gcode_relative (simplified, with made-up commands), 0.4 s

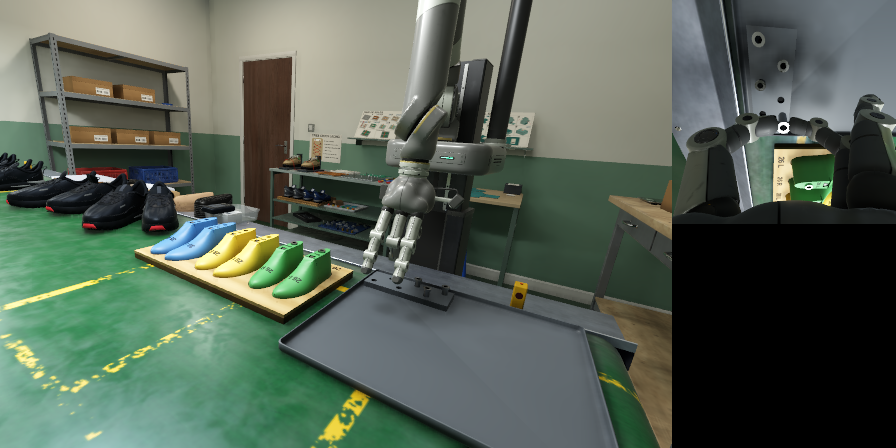R 411 106 84, 6 1 -100, 99 10 6, 11, tips 0 -19 157, 30 105 172, 0 15 159, -30 109 169. Base. Camera 1006 359 317, -78 -57 -26, -60 80 7

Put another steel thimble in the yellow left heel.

G91 G1 X19.6 Y-67.2 Z25.9 A-0.2 B0.1 C-0.4 S0.0
M100 (thumb) 0.0 -2.1 1.7
M100 (middle) 0.0 4.2 2.5
M100 (ring) 0.0 -4.9 2.6
